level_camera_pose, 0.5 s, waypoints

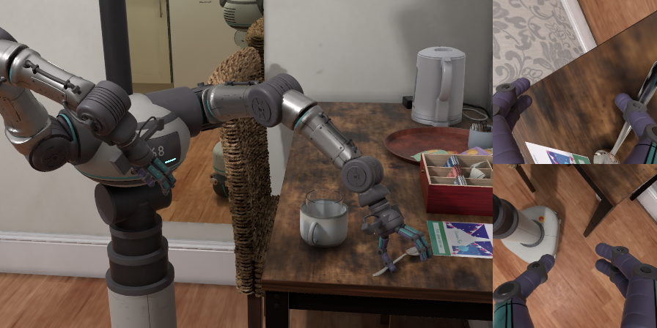R -152 411 1007, 37 86 34, 74 -6 -67, 32, tips 0 -22 97, 8 22 96, -8 22 97. L 271 568 1015, 42 79 -44, -56 61 56, 66, tips 0 38 94, 8 -40 95, -8 -39 95. Camera 600, -1 35 94, 100 2 0
R462603502537586534574494433032t500500500i500500500m500500500 L568642504542579456444561556066t500500500i500500500m500500500

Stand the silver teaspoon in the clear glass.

R462603502537586534574494433033 L560643510534588468449546572070t500506499
